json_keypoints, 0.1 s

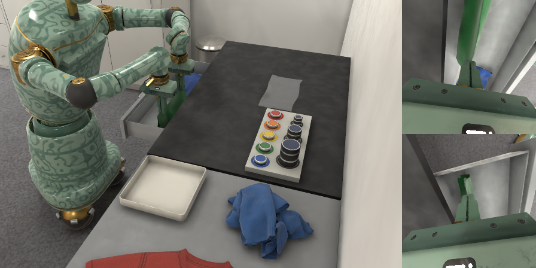R 587 -98 777, 1 -1 -100, -100 0 -1, 2. L 588 80 777, 1 0 -100, -100 0 -1, 2. Base. Camera 1114 -1136 1553, -27 75 -61, 94 34 0
{"right": {"points": [586.5, -97.1, 897.4, 598.3, -98.1, 777.5, 576.4, -98.1, 777.3]}, "left": {"points": [586.7, 79.6, 897.0, 576.8, 79.9, 776.9, 598.6, 79.9, 777.1]}, "base": [0.0, 0.0, 0.000]}

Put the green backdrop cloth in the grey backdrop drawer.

{"right": {"points": [571.4, -96.9, 884.7, 583.2, -98.0, 764.9, 563.2, -98.0, 764.6]}, "left": {"points": [571.1, 78.9, 883.9, 562.9, 79.6, 763.7, 582.9, 79.5, 764.0]}, "base": [-0.1, -0.2, 0.000]}
